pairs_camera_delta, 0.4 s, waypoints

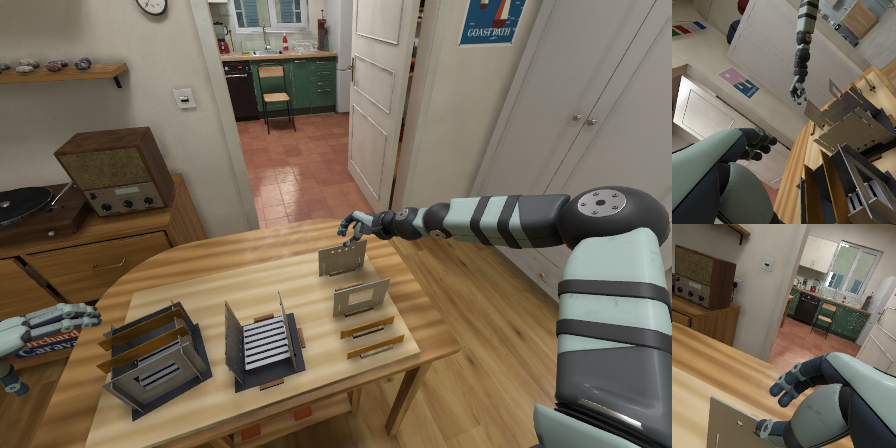R 23 36 707, -57 63 53, -24 -74 63, 22, tips 12 21 105, 20 57 105, 5 56 105, -8 34 55. L -413 197 406, 29 51 81, -64 73 -24, 81, tips 13 22 96, 18 -101 97, 3 -102 98, -10 -102 95. Base. Camera 643, 0 -77 -63

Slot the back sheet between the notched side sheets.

R: position x=+0 y=+16 z=+14 rotation rx=-0.1 ry=-0.6 rz=+0.4 grip=-15 thumb thumb_x=+1 thumb_y=+9 thumb_z=-1 index index_x=+0 index_y=-5 index_z=+0 middle middle_x=+0 middle_y=-4 middle_z=+0 ring ring_x=+0 ring_y=+0 ring_z=+0 | L: position x=+0 y=+0 z=+0 thumb thumb_x=+0 thumb_y=+0 thumb_z=+0 index index_x=+0 index_y=+0 index_z=+0 middle middle_x=+0 middle_y=+0 middle_z=-1 ring ring_x=+0 ring_y=+0 ring_z=+0 | base forward=+0 left=+0 turn_left=+0.0
